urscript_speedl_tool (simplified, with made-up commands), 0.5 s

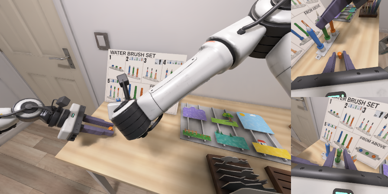R -63 305 352, -14 55 82, 99 0 17, 33. L -153 393 277, 75 64 19, 25 0 -97, 30. Base. Head -12 38. Camera 1270, 0 62 79, 100 0 0

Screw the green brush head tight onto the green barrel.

right: speedl(in_tool([0.006, 0.002, -0.003, 0.58, -0.81, -0.62]), a=5)
right: rq_move(190)
left: speedl(in_tool([0.057, -0.005, -0.064, 0.29, 0.04, -0.22]), a=5)
left: rq_move(183)
set_base([0.000, 0.000, 0.000])
set_head([0.00, 0.00])
